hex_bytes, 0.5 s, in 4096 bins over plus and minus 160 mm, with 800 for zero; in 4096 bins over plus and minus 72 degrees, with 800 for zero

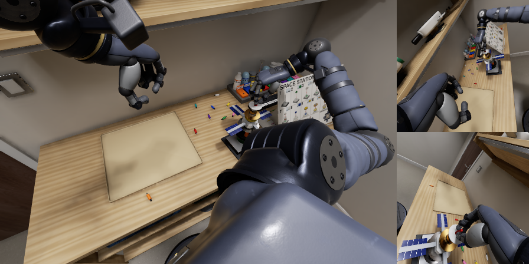R 228 413 487, -15 99 -5, -99 -15 3, 2, tips 16 37 125, 24 54 126, 6 55 125, -10 43 57, -22 42 52. L -97 217 262, 0 100 0, -42 0 -91, 10, tips 18 -29 106, 18 -65 108, 7 -43 74, -10 -40 66, -21 -40 59. Base. Head -51 51. Camera 694, 0 78 63, 100 0 0

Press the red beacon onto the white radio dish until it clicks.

800800800800800800C4480177B8048038A08008018928018027F182A7F77F381E800800800800800800E46800800800800800800800800800800800800800800800800800800800800
